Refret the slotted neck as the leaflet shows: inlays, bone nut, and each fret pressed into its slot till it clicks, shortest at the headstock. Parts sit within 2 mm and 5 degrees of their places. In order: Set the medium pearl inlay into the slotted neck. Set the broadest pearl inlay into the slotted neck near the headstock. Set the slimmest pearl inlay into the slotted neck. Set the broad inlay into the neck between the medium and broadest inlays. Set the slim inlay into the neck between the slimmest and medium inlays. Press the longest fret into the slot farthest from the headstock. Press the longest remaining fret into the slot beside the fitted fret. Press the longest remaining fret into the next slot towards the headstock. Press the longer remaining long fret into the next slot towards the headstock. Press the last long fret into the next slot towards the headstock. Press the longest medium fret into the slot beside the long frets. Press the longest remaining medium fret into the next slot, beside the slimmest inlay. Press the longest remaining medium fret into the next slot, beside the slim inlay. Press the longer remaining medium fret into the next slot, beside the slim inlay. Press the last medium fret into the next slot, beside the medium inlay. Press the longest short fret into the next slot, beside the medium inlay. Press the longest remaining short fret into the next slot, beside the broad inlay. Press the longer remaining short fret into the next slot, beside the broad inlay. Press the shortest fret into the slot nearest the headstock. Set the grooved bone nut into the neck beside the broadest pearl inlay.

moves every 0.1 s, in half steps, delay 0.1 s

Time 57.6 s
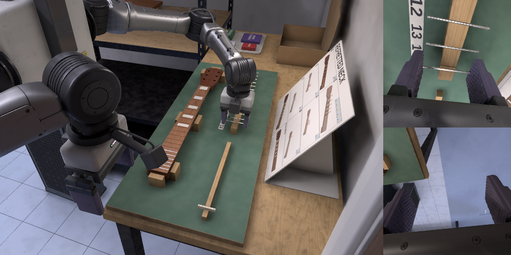C539 R464596331500600500472500404094e401558280 L531647442500600500595500470059e505596519

L436460455
L415476443
L409492439
L409500439e515510448
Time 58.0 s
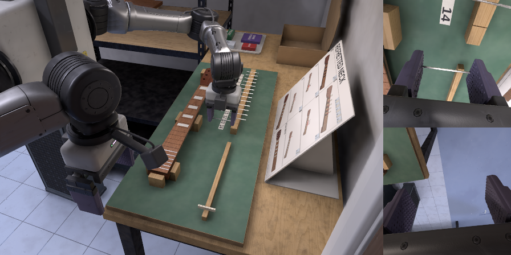C539 R464596331500600500472500404094e401558280 L515641432500600500595500470059e507596513

L409502439e515510444
L410500440
L410502440
L410502440
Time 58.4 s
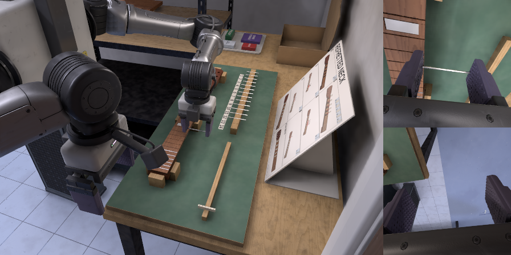C539 R464596331500600500472500404094e401558280 L496641419500600500595500470059e510599499

L415504443
L437514458
L460522474
L483518490
